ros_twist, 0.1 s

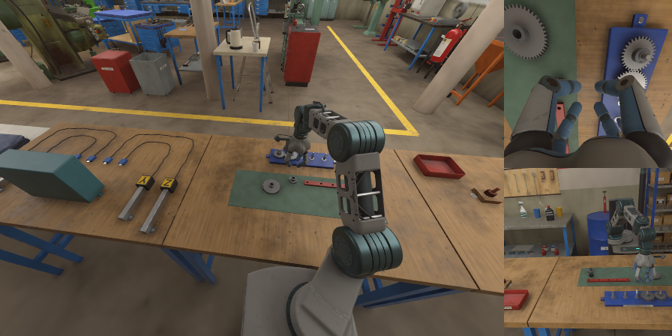R 651 7 72, 2 -1 -100, 69 -72 2, 40, tips 0 -29 158, 30 0 157, 0 29 157, -30 0 157. Base. Camera 19 169 697, 67 5 -74, 7 -100 0

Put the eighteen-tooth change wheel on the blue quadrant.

twist: {linear: {x: -0.174, y: 0.002, z: -0.031}, angular: {x: 0.03, y: 0.04, z: -0.07}}
gripper: {position: 0.040}
thumb: {thumb_x: 0.000, thumb_y: 0.000, thumb_z: 0.000}
index: {index_x: 0.000, index_y: 0.000, index_z: 0.000}
middle: {middle_x: 0.000, middle_y: 0.000, middle_z: 0.000}
ring: {ring_x: 0.000, ring_y: 0.000, ring_z: 0.000}
cmd_vel: {linear: {x: 0.000, y: 0.000}, angular: {z: 0.00}}
